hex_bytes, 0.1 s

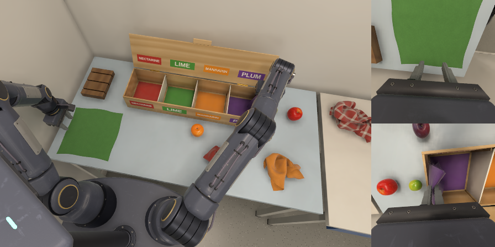R 351 879 532, -1 100 0, -98 -1 20, 7. L -534 911 440, 0 100 0, -16 0 -99, 46. Base. Camera 1003, 0 90 43, 100 0 0

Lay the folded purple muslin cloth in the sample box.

802810814800800800F2780080080080080080094C800800800
